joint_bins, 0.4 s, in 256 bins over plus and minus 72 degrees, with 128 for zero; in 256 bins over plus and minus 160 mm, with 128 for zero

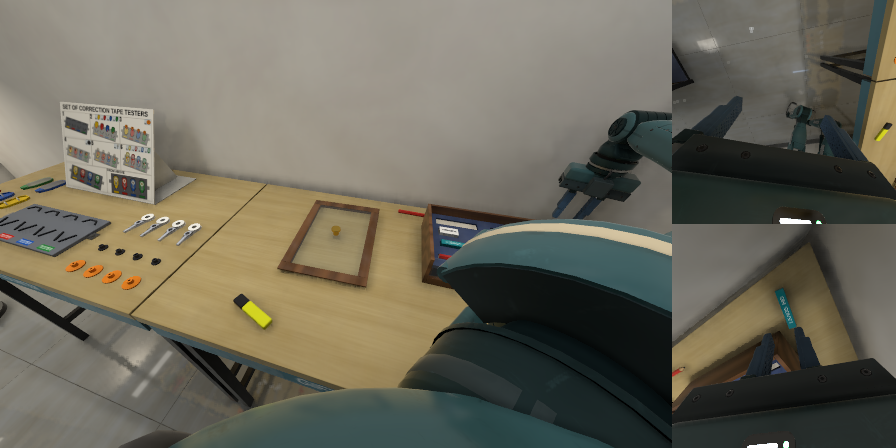R joints 77 113 -81 53 97 -91 15, 88 -788 93, 0 1 -100, -96 -27 -1, 30. L joints 148 62 -129 82 112 -107 26, 425 445 287, 0 0 -100, 22 -98 0, 110. Torso joints 296. Base. Head -38 39. Camera 96 -53 435, 61 -48 -64, -62 -78 0

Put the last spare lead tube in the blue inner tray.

133 123 112 119 134 137 114 69 128 128 128 128 128 128 128 255 128 128 128 128 128 128
